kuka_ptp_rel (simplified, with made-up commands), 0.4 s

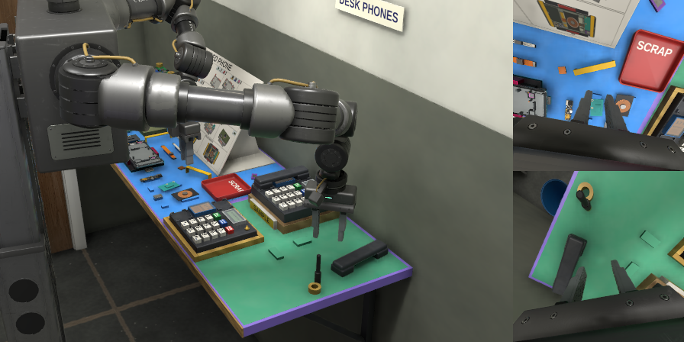R joints 85 21 -110 81 -68 -2 93, 560 -196 71, 0 0 -100, -84 54 0, 46. L joints 88 41 -124 135 -64 -26 10, 331 279 77, 0 0 -100, 19 -98 0, 24. Torso joints 804. Base. Camera 27 -1367 881, 26 85 -45, 96 -30 0

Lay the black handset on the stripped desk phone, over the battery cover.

R: PTP_REL {A1 -2.66, A2 -3.04, A3 3.43, A4 -19.85, A5 -1.87, A6 3.60, A7 12.77}
L: PTP_REL {A1 -0.01, A2 0.01, A3 -0.01, A4 0.04, A5 0.00, A6 -0.05, A7 0.02}
